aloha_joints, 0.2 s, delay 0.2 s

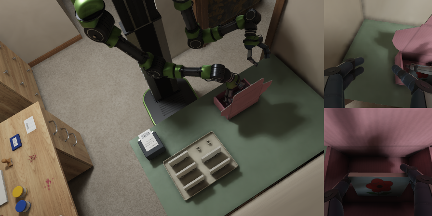R joints -51 30 68 15 -54 116, 536 297 915, 49 4 -87, 16 -99 4, 109, tips 0 -64 147, 12 57 150, -12 69 147. L joints 60 1 119 67 -111 52, 445 492 1028, 76 12 -64, 16 -99 0, 60, tips 0 39 145, 12 -38 146, -12 -38 146. Torso joints 666. Base. Camera 1052 -160 2189, -47 3 -88, 41 89 -19
[1.039, 0.024, 2.072, 1.169, -1.931, 0.906, 0.47, 0.000, 0.039, 0.145, 0.012, -0.038, 0.146, -0.012, -0.038, 0.146, -0.885, 0.523, 1.190, 0.268, -0.950, 2.023, 0.87, 0.000, -0.064, 0.147, 0.012, 0.057, 0.150, -0.012, 0.069, 0.147, 0.666, 0.000, 0.000, 0.000]

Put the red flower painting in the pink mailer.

[1.039, 0.024, 2.073, 1.169, -1.932, 0.907, 0.47, 0.000, 0.039, 0.145, 0.012, -0.038, 0.146, -0.012, -0.038, 0.146, -0.869, 0.557, 1.019, 0.282, -0.785, 1.939, 0.75, 0.000, -0.054, 0.148, 0.012, 0.057, 0.150, -0.012, 0.051, 0.150, 0.666, 0.000, 0.000, 0.000]
